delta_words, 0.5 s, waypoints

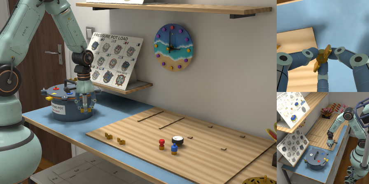R -248 546 1499, 1 100 -1, -12 1 99, 13, tips 0 -16 146, 12 7 146, -11 6 146. Base. Camera 658, 0 29 96, 100 0 0

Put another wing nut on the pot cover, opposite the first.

R left 46 up 38 away 36 tipnear 1 ccw 41 close 13t500516492i482487488m516490490 B500500500
